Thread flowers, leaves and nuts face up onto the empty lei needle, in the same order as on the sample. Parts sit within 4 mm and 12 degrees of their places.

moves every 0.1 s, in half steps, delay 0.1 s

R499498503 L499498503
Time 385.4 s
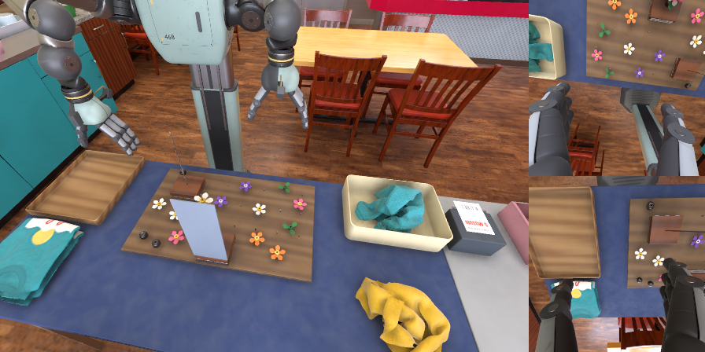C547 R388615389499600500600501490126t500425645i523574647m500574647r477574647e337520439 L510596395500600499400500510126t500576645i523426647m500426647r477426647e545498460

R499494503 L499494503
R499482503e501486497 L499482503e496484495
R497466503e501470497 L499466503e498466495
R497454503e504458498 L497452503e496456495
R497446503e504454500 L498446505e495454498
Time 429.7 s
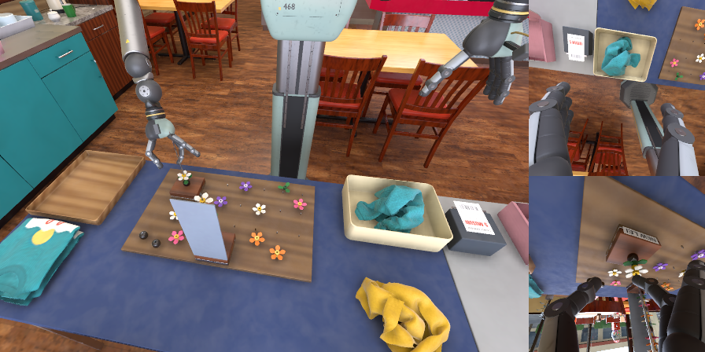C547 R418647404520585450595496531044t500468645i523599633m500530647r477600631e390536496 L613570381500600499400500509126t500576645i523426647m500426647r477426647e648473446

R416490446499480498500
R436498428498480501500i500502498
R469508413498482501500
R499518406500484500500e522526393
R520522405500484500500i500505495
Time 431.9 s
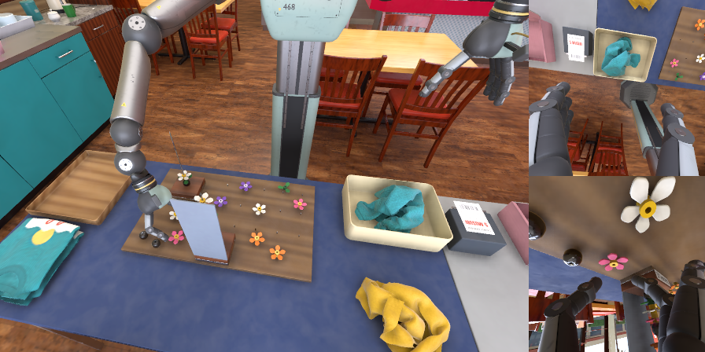C547 R435663347540583461575496566043t500469645i523598634m500529647r477603629e416558440 L613571381500600500400500509126t500576645i523426647m500426647r477426647e648473446

R503522497
R504526498
R500522500
R501518502
R501516502
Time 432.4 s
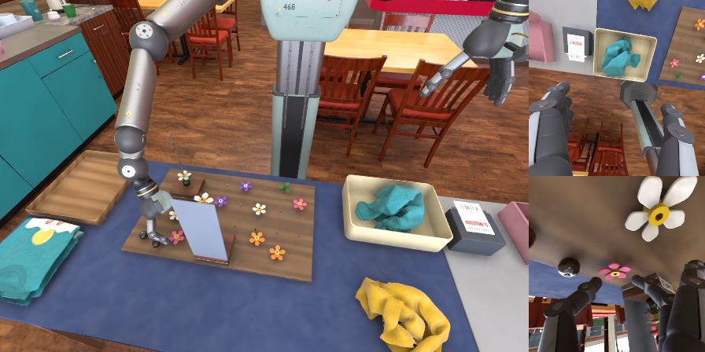C547 R435669346540583461575495566043t500469645i523598634m500529647r477603629e421562437 L613571381500600500400500509126t500576645i523426647m500426647r477426647e648473446

R501508502
hold
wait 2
Rt500504500m500497500
Rt500505500m500495500
Rt500505500m500495500
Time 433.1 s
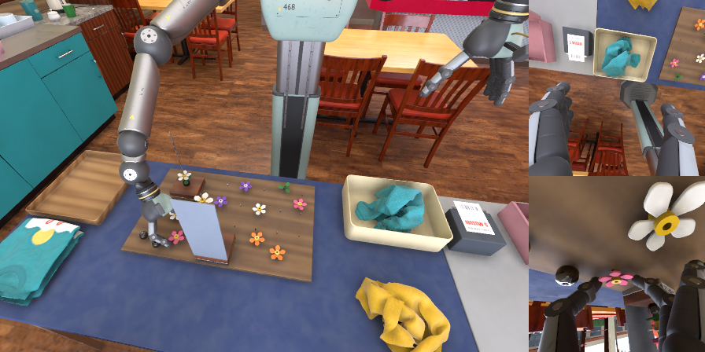C547 R435671346540583461575496566042t500469645i523598634m500529647r477603629e423564437 L613571381500600500400500509126t500576645i523426647m500426647r477426647e648473446

Rt500505500m500495500
Rt500505500m500495500
Rt500505500m500495500
Rt500501500m500499500
Rt500504499i500504497m500494498r500499501
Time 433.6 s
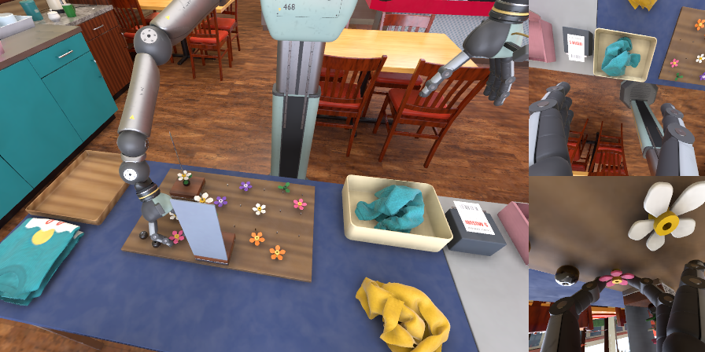C547 R435671346540583461575496566030t500475645i523598634m500523647r477603629e423564437 L613571381500600500400500509126t500576645i523426647m500426647r477426647e648473446

Rt500504498i500501499m500493497r500496503
Rt500506498i500498501m500492497r500494505
Ri500496503m500493498r500494505
Ri500494505r500494505
Rt500504499i500493505m500495499r500494505
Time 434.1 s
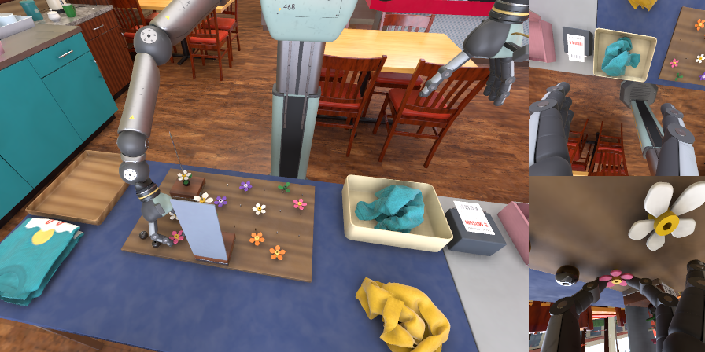C547 R435671346540583461575496566028t500476645i523597634m500522646r477598633e423564437 L613571381500600500400500509126t500576645i523426647m500426647r477426647e648473446

Ri500496503r500497502
Ri500500499r500500499
R501488502i500500499r500502498
R502470504i500499500
R501450511
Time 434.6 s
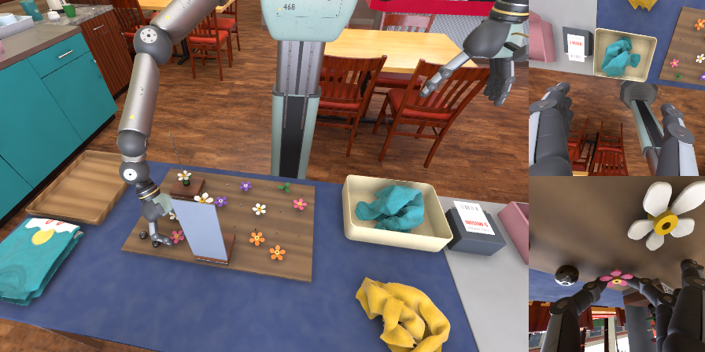C547 R435671346540583461575496566027t500477645i523592637m500522646r477590639e422564437 L613571381500600500400500509126t500576645i523426647m500426647r477426647e648473446

R500438520500498500500
R503428530e450442530
R505416540499496498500
R505410544
R503408545500500500500
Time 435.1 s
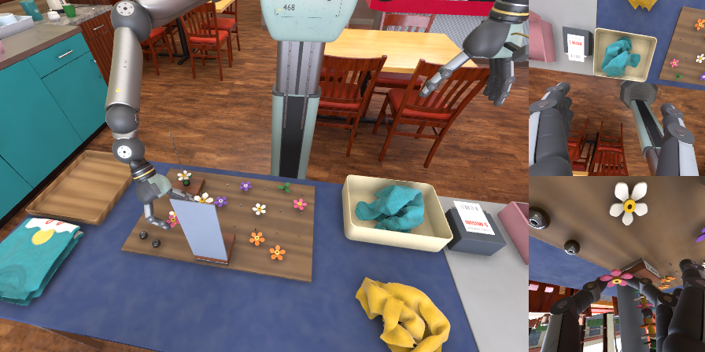C547 R436653352540583461574496567027t500477645i523591638m500521646r477590639e408550446 L613571381500600500400500509126t500576645i523426647m500426647r477426647e648473446

R504406547500502500500
R504410547500506500500
R502410547500510500500t500504499i500499501m500495499
R500408548502514499500i500498502m500494499r500504497
R501410550501516497500i500497502
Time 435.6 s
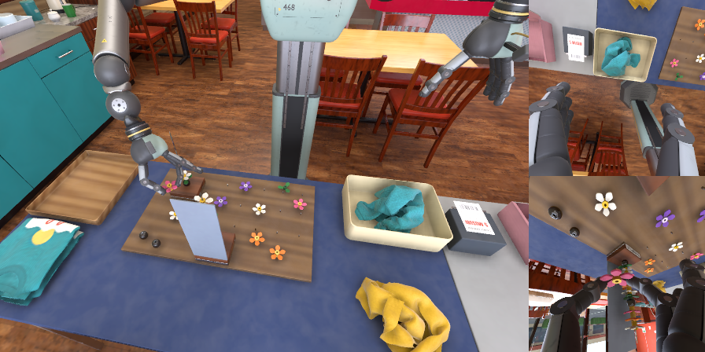C547 R436629365538583459577497564027t500477645i523590638m500521646r477590639e396537464 L613571381500600500400500509126t500576645i523426647m500426647r477426647e648473446

R501416555499518498500
R498420563500518500500t500505499i500498501r500503498
R494430573502518499500
R489446582500518500500
R488466589500518500500
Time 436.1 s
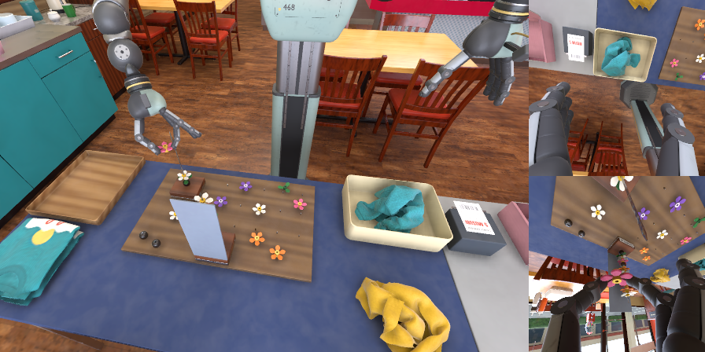C547 R435607381531583453587496549026t500477645i523587640m500521647r477592638e390531486 L613571381500600500400500509126t500576645i523426647m500426647r477426647e648473446

R489480582500516500500
R494490560500512500500
R501498530502508499500t500503499
R506504499t500502499i500501499m500495498r500501499
R509506485i500502499
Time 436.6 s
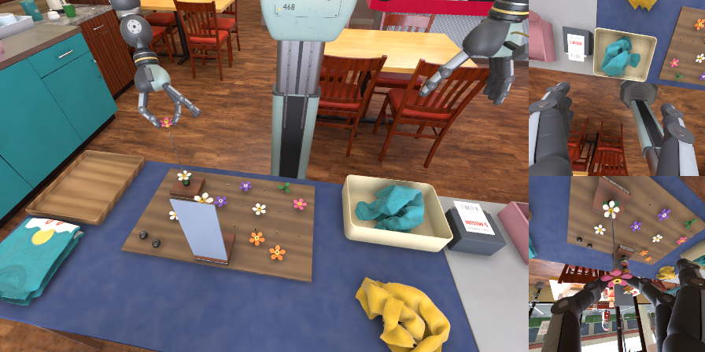C547 R432602399524583449593496537026t500478645i523587640m500521647r477594637e390531506 L613570381500600499400500509126t500576645i523426647m500426647r477426647e648473446

Rr500502498
Rt500503499i500502499m500496499
hold
hold
hold
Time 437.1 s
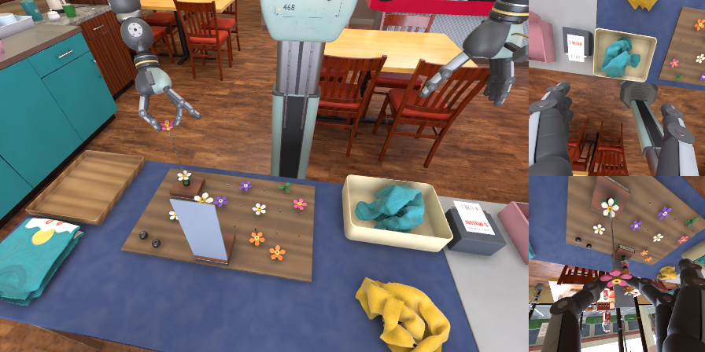C547 R433603397524583450593495537026t500477645i523590639m500521646r477591638e390531503 L613571381500600500400500509126t500576645i523426647m500426647r477426647e648473446

hold
R502498499
R502498499
hold
hold
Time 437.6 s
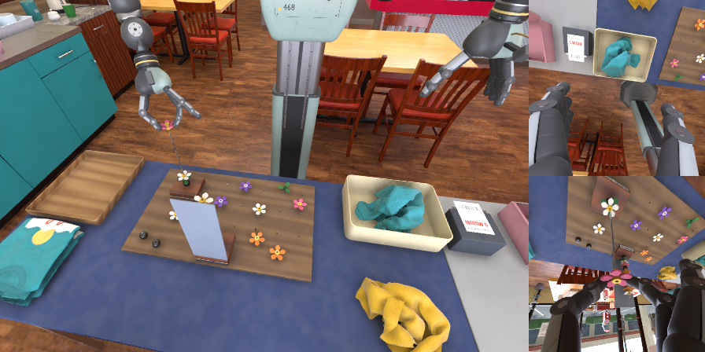C547 R433603397524583450593495537026t500477645i523590639m500521646r477591639e390531503 L613571381500600500400500509126t500576645i523426647m500426647r477426647e648473446

hold
hold
hold
R501506502
R499514503
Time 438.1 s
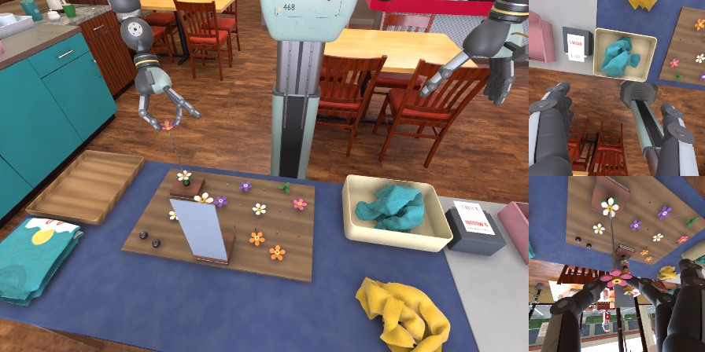C547 R433603397524583450593496537026t500477645i523590639m500521646r477591639e390531503 L613571381500600500400500509126t500576645i523426647m500426647r477426647e648473446

R500514504
R502514504
R502514504
R501520502
R501536502498502501500
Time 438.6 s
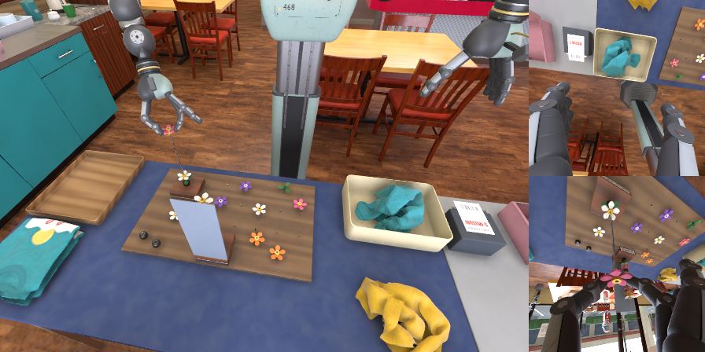C547 R433607397524583450593495537026t500477645i523590639m500521646r477591639e390531503 L613571381500600500400500509126t500576645i523426647m500426647r477426647e648473446

R501554502498506501500
R502568504500508500500
R502578504500508500500
R502580504500506500500
R500582504500506500500
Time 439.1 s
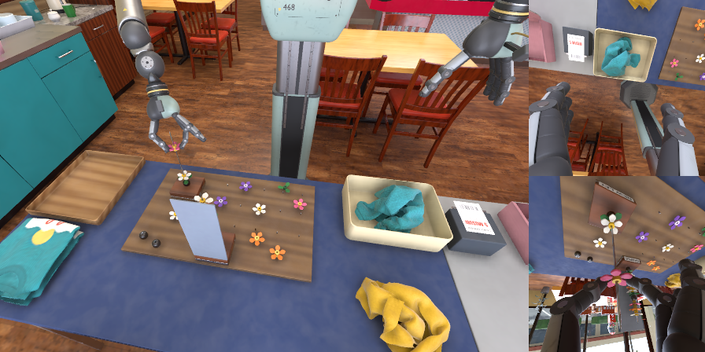C547 R433625397521583448595496532026t500477645i523590639m500521646r477591639e390533499 L613571381500600500400500509126t500576645i523426647m500426647r477426647e648473446

R500582504500508500500
R500578504498508501500e502516455
R502566504498506501500t500504499m500495499
R502554504500504500500i500499501m500494498r500504497
R501540506500504500500i500498501r500503498
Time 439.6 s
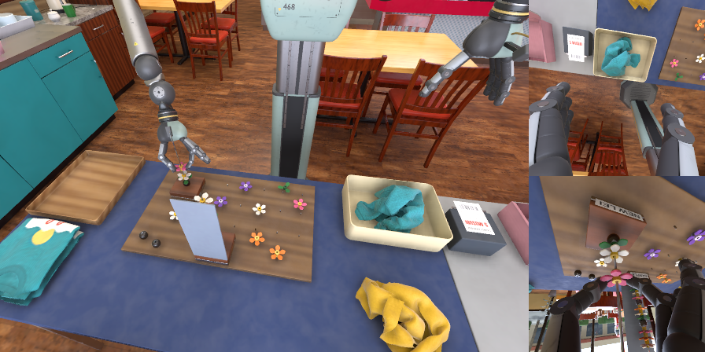C547 R433646397518583447597496526026t500477645i523590639m500521646r477591639e390537488 L613571381500600500400500509126t500576645i523426647m500426647r477426647e648473446

R500522504
R502510504i500498501
hold
hold
hold
Rt500502499m500497499
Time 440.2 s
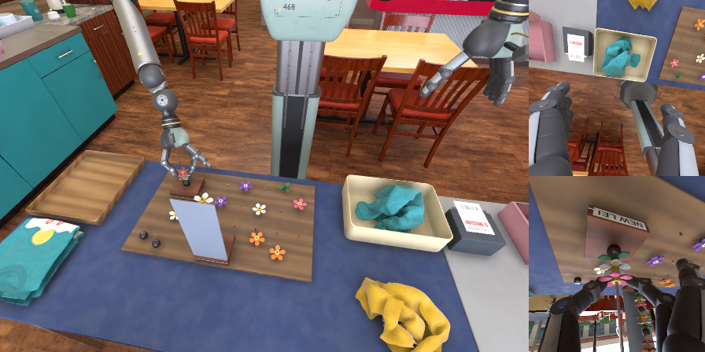C547 R433651397517583446597496525027t500477645i523587640m500521646r477594637e391540485 L613571381500600500400500509126t500576645i523426647m500426647r477426647e648473446

R499498503t500501500m500499500
Rt500499500m500501500
hold
Rt500499500
R502496504t500499500m500501500
R500486509t500495500i500501499m500505500
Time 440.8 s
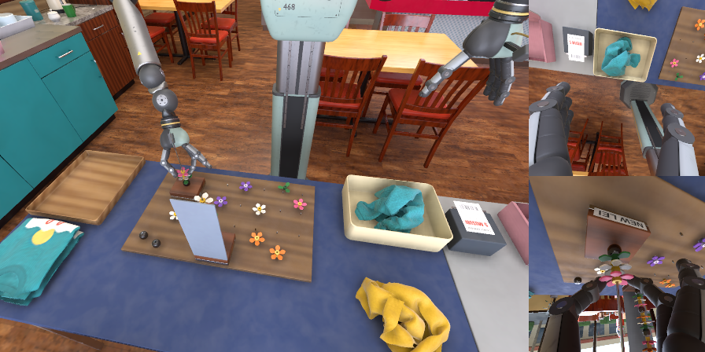C547 R433651397517583447597496525030t500475645i523587640m500523646r477594637e391540485 L613571381500600500400500509126t500576645i523426647m500426647r477426647e648473446

R497474517t500493500i500508495m500507500r500504496
R490472535t500493500i500511493m500507500r500505496
R477472546t500496500i500511493m500503500r500507494
R449474532503498501500t500499500i500508494r500507494
R421474510t500501500i500504496m500499500r500504497
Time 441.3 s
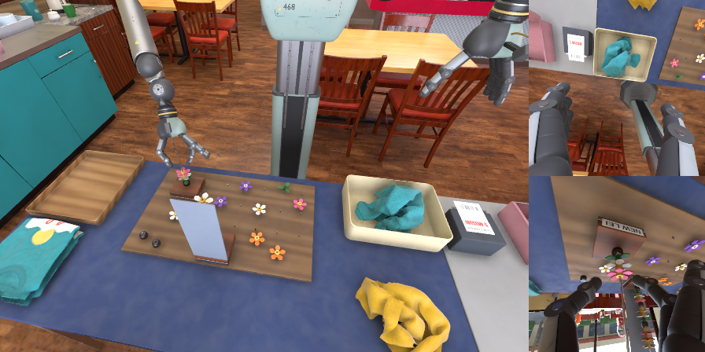C547 R428645405517583447597496525044t500468645i523599633m500530647r477597634e390536495 L613570381500600499400500509126t500576645i523426647m500426647r477426647e648473446

R408476491503498501500i500503497r500504496
R408478481503498501500r500504496
R410482462503498501500
R429490445505498502500i500501499
R465502424
